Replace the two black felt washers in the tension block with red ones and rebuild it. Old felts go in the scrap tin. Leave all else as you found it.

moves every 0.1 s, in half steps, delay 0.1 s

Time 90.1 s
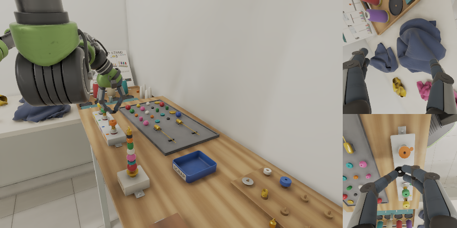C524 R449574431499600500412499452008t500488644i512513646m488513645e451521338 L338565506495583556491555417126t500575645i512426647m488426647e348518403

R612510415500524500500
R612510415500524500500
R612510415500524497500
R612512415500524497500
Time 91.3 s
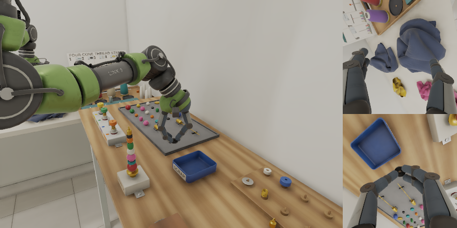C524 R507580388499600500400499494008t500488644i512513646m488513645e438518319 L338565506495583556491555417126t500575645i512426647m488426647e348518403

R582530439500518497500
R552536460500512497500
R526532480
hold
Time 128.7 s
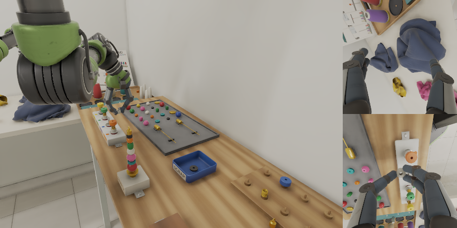C524 R445575436493600495415491448011t500486644i512514646m488513646e450520345 L338565506495583556491555417126t500575645i512426647m488426647e348518403

R445526526
R474526511
hold
hold
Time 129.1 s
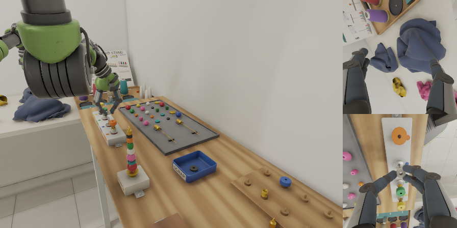C524 R438579440493600495417491445011t500486644i512514646m488513646e448520349 L338565506495583556491555417126t500575645i512426647m488426647e348518403

R501500499
hold
hold
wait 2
R503498497t500507498i500492497m500494498
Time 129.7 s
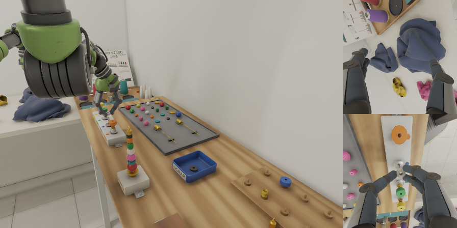C524 R438580440492600496417491445011t500486644i512514646m488513646e448520349 L338565506495583556491555417126t500575645i512426647m488426647e348518403

hold
hold
hold
R501508496
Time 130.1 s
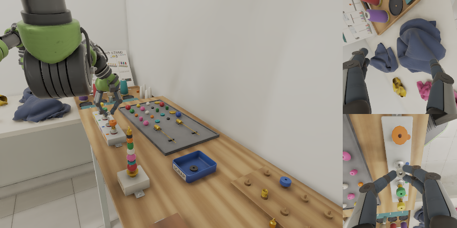C524 R438580440492600496417491445011t500486645i512514646m488512646e448520349 L338565506495583556491555417126t500575645i512426647m488426647e348518403

R501516496
R501520496
R500520497
R501526499
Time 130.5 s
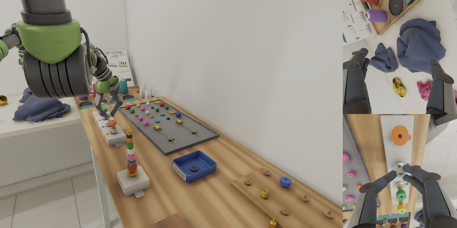C524 R438583440492600496417491445011t500486645i512514646m488512646e448520349 L338565506495583556491555417126t500575645i512426647m488426647e348518403

R500532497
R500534497
R500530497
R501520496
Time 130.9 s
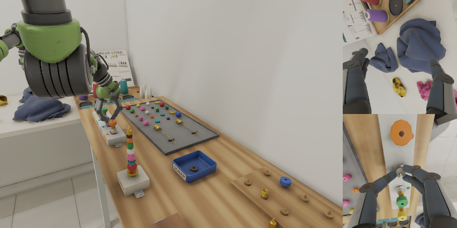C524 R438588440492600495417491445011t500485645i512514646m488512646e448520350 L338565506495583556491555417126t500575645i512426647m488426647e348518403

hold
hold
hold
R501502499t500506498i500495499m500496499
Rt500502499i500498499m500499499
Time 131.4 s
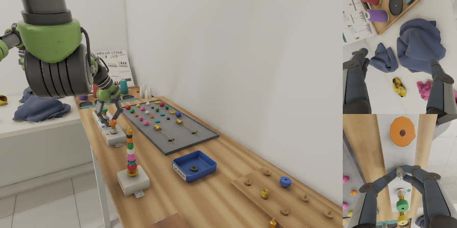C524 R438589440492600496417491445011t500485645i512514646m488512646e448520350 L338565506495583556491555417126t500575645i512426647m488426647e348518403

Rt500499500i500501500m500501500
R501498496t500498500i500502500m500502500
R503490497t500497500i500503500m500503500
R503478497t500497500i500503500m500503500
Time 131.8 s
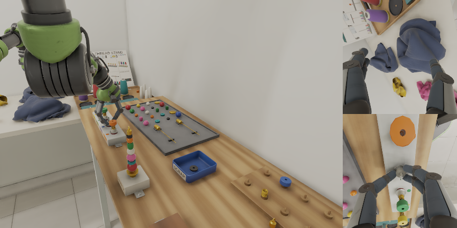C524 R438589440492600495417491445014t500484645i512516646m488514646e448520350 L338565506495583556491555417126t500575645i512426647m488426647e348518403

R501456499i500502500
R503436497t500498500m500502500
R514428488500502500500i500501500m500502500
R531436474500504500500
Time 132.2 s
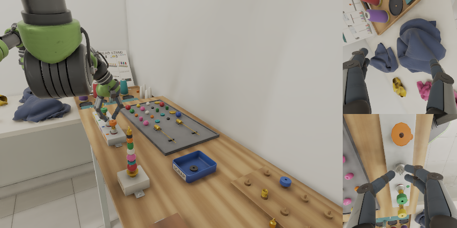C524 R438582440492600496417491445020t500481645i512518646m488517646e448520348 L338565506495583556491555417126t500575645i512426647m488426647e348518403

R560458454500508500500t500499500i500501500m500502501
R584478436499512501500
R599492425497516500500
R605498419499518499500
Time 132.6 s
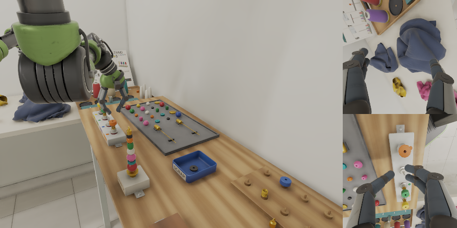C524 R449575432492600496414491450022t500480645i512519646m488519646e451521338 L338565506495583556491555417126t500575645i512426647m488426647e348518403

R608502419500518497500
R608504419501518499500
R606504421500518500500
R605504419500518500500
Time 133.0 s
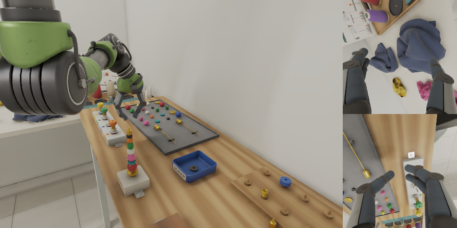C524 R468575419491600497409491459023t500480645i512519646m488519647e450520326 L338565506495583556491555417126t500575645i512426647m488426647e348518403

R606504421499518499500
R606506421500516497500
R606506421500516497500
R606506421500516497500
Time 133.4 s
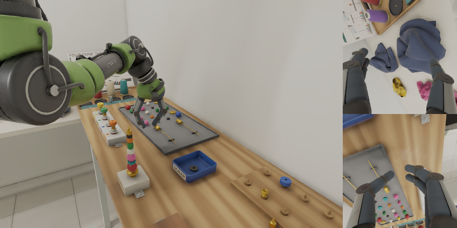C524 R486576405491600498405490469023t500480645i512519646m488519647e445519319 L338565506495583556491555417126t500575645i512426647m488426647e348518403

R605506419499518499500
R606506421499518499500
R606506421499518499500
R608506422500518497500
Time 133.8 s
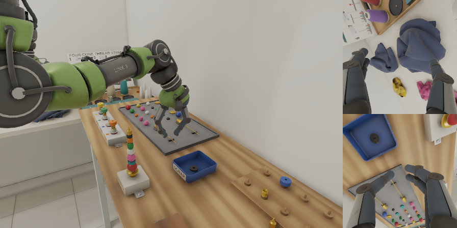C524 R504577392490600498403490479023t500480645i512519646m488519647e439519322 L338565506495583556491555417126t500575645i512426647m488426647e348518403

R609506420500518497500
R608506419499516499500
R608506419499516499500
R608506422499516499500
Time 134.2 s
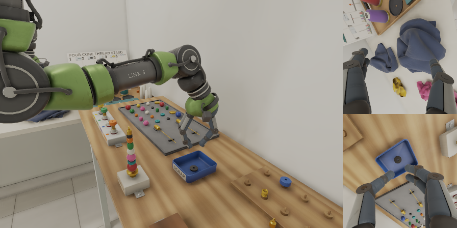C524 R523578378490600499401490490023t500480645i512519646m488519647e440520329 L338565506495583556491555417126t500575645i512426647m488426647e348518403

R608506422500518497500
R609504420499518499500
R608504419499518499500
R606506421499516499500
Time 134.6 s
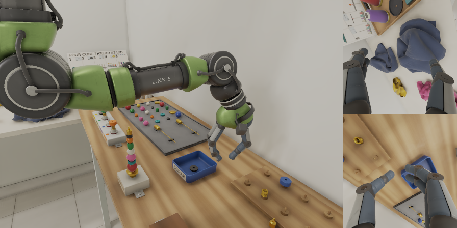C524 R542579365490600500400490500023t500480645i512519646m488519647e450521336 L338565506495583556491555417126t500575645i512426647m488426647e348518403

R597514425499516499500
R584522436499514499500
R556530456
R530530476
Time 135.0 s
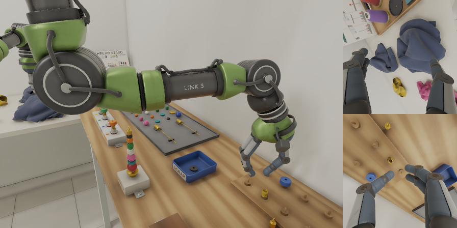C524 R558582353490600501401490509023t500480645i512519646m488519647e463520338 L338565506495583556491555417126t500575645i512426647m488426647e348518403

R509522490501502499500
hold
hold
hold
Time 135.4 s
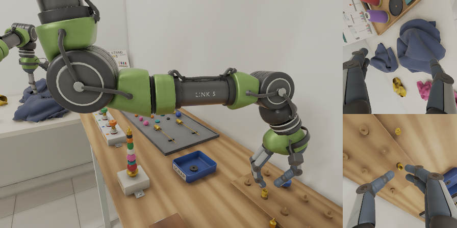C524 R561586351491600502401491511023t500480645i512519646m488519647e464520338 L338565506495583556491555417126t500575645i512426647m488426647e348518403

hold
hold
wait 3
R497508500t500501500m500498500
R497520500t500506498i500496499m500495498
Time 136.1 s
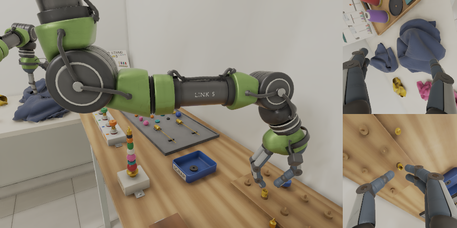C524 R561586351491600501401491511022t500480645i512519646m488519647e464520338 L338565506495583556491555417126t500575645i512426647m488426647e348518403

R496532499t500502499i500499500m500498499
R497538497t500506498i500495499m500495499
R497534497t500499501i500501501m500501501
R499524499t500503499i500497499m500497499
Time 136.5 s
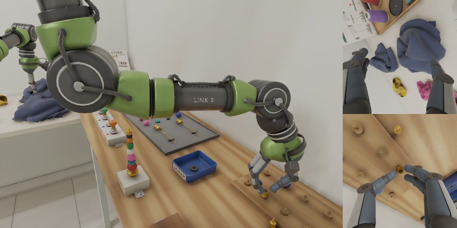C524 R560592351491600501401491511014t500484644i512516646m488515646e464520338 L338565506495583556491555417126t500575645i512426647m488426647e348518403

R499512499t500497502i500502501m500503501
Rm500502501
hold
hold
hold
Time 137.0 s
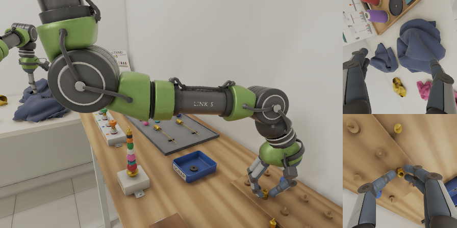C524 R560594351491600501401491511019t500482646i512517647m488517647e464520338 L338565506495583556491555417126t500575645i512426647m488426647e348518403

Rt500505500i500495500m500495500
hold
Rt500506500i500495500m500495500
Rt500506500i500495500m500495500
Rt500506500i500495500m500495500
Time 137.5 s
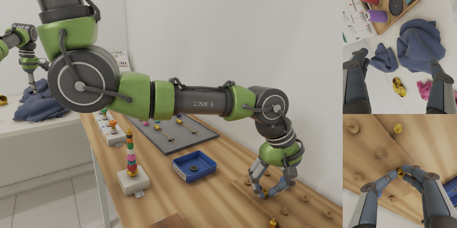C524 R560594351491600501401491511007t500488646i512512647m488512647e464520338 L338565506495583556491555417126t500575645i512426647m488426647e348518403

Rt500501500i500495500m500495500
Rt500502499i500499500m500499500
Rt500506497i500497498m500497498
Rt500510495i500495497m500495497
Rt500512495i500493497m500493497
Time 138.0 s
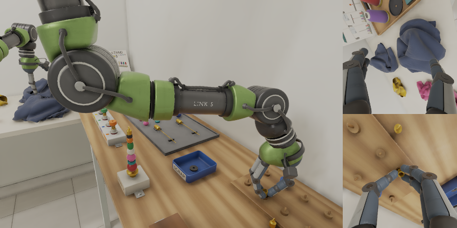C524 R560594351491600501401491511004t500489646i512510647m488509647e464520338 L338565506495583556491555417126t500575645i512426647m488426647e348518403

R499494499
R499488499t500509497i500492497
R499476499i500491496
R499462499i500490496m500496498
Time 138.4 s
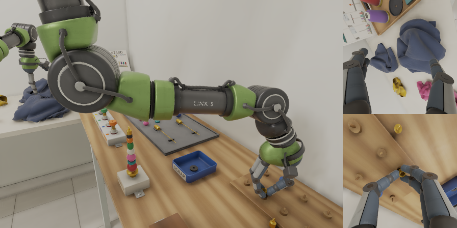C524 R560593351491600501401491511000t500492645i512511647m488507646e464520338 L338565506495583556491555417126t500575645i512426647m488426647e348518403

R490454505500498500500
R475450515500496500500
R452458532500492500500
R426470552500488500500
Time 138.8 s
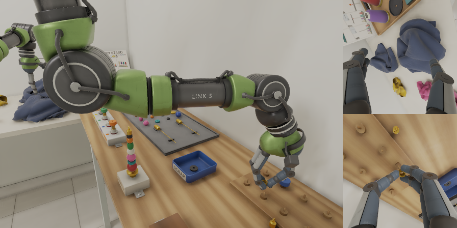C524 R558585353491600501401491509000t500492645i512511647m488507645e460520338 L338565506495583556491555417126t500575645i512426647m488426647e348518403

R406482566500486500500
R395488575500484500500
R394490577500482500500
R394490577501482501500
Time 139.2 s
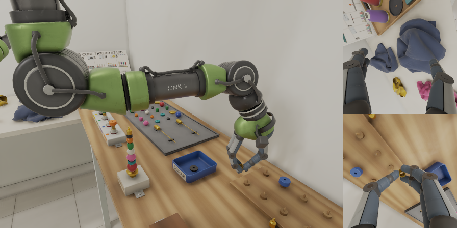C524 R542582364492600500400492501000t500492645i512511647m488507645e447521334 L338565506495583556491555417126t500575645i512426647m488426647e348518403

R395490575501482501500
R395490575501484501500
R395492575501484501500
R395492575501482501500
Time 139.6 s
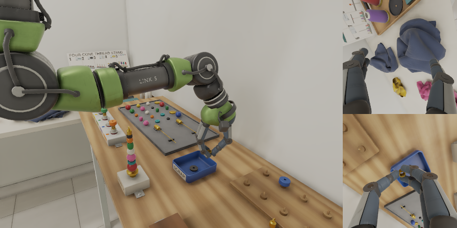C524 R524580378492600499401492490000t500492645i512511647m488507645e439519327 L338565506495583556491555417126t500575645i512426647m488426647e348518403

R394492577501482501500i500490495m500497499
R394490577501482501500
R394490577500484503500
R396490576500482503500
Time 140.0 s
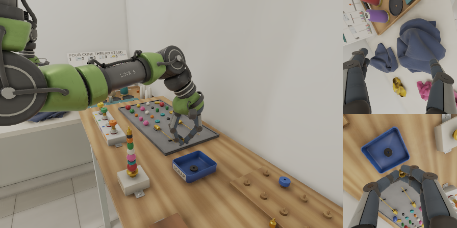C524 R505579391492600498402492480000t500492645i512510646m488507646e440519320 L338565506495583556491555417126t500575645i512426647m488426647e348518403

R395492578501482501500
R394492577501482501500
R394492577501484501500
R394490577500484503500
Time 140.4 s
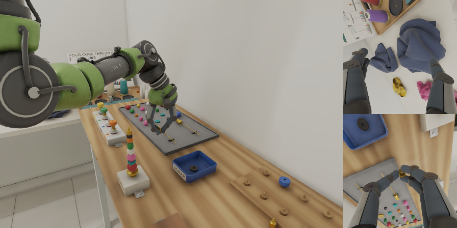C524 R487577404492600497405492470000t500492645i512510646m488507646e446519320 L338565506495583556491555417126t500575645i512426647m488426647e348518403

R394490577500482503500
R395490578500482503500
R395492578501482501500
R394492579501484501500
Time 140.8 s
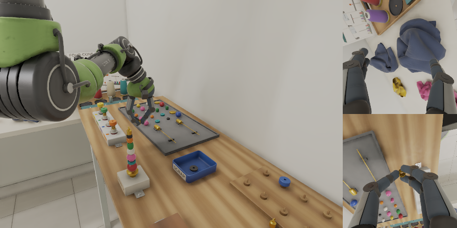C524 R469576418492600496409491460000t500492645i512510646m488507646e451520328 L338565506495583556491555417126t500575645i512426647m488426647e348518403

R394492577501484501500
R394492577500482503500
R398498572500482503500
R409508566500484503500
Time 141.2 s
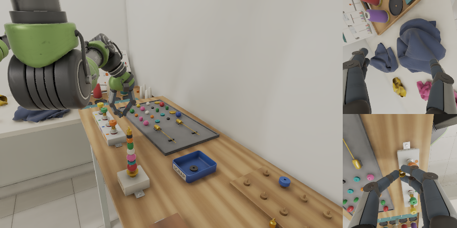C524 R450575431493600495414491450000t500492645i512510646m488507646e450520341 L338565506495583556491555417126t500575645i512426647m488426647e348518403

R429520549501488501500
R456528531
R481524512
R496514502
